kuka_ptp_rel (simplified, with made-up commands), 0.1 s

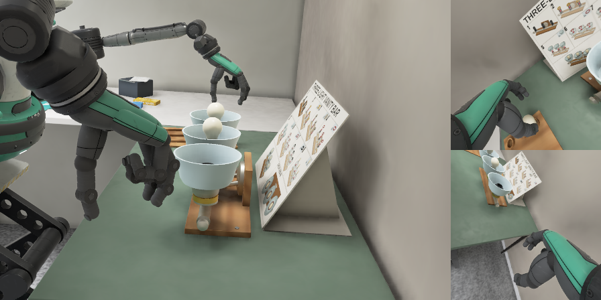R joints 112 100 -74 104 116 -83 -35, 424 -441 233, 1 -1 -100, 74 67 0, 62, tips 14 8 124, 23 85 125, 6 85 126, -10 40 66, -22 39 60. L joints 138 90 -112 97 87 -65 7, 532 490 163, -1 0 -100, -100 0 1, 62, tips 15 -8 125, 24 -85 126, 6 -85 125, -10 -41 66, -21 -39 60. Torso joints 157. Base. Camera 534 -945 457, 0 95 -30, 100 2 6

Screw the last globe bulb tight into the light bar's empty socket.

R: GRIP(61.8)
L: PTP_REL {A1 -1.42, A2 -0.01, A3 -0.43, A4 -2.49, A5 1.30, A6 1.87, A7 -2.79}
L: GRIP(61.9)
